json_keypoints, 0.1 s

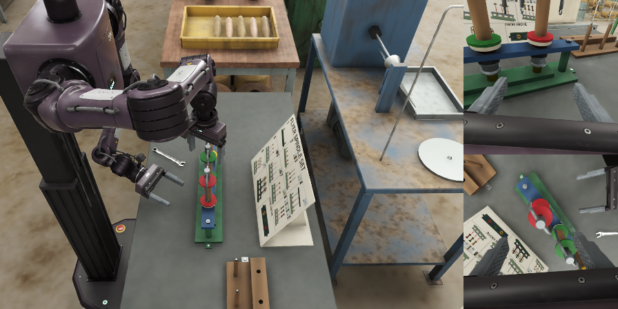R 383 -103 336, 0 0 -100, -84 54 0, 90. L 260 -54 87, 88 -41 -25, -42 -91 1, 90. Base. Camera 424 -877 1124, 3 70 -72, 100 -3 2
{"right": {"points": [383.1, -103.1, 455.6, 429.1, -133.0, 335.7, 337.0, -73.7, 335.6]}, "left": {"points": [155.2, -4.4, 116.4, 237.1, -103.7, 86.9, 283.7, -3.8, 86.2]}, "base": [0.0, 0.0, 0.000]}

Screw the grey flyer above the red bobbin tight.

{"done": true}
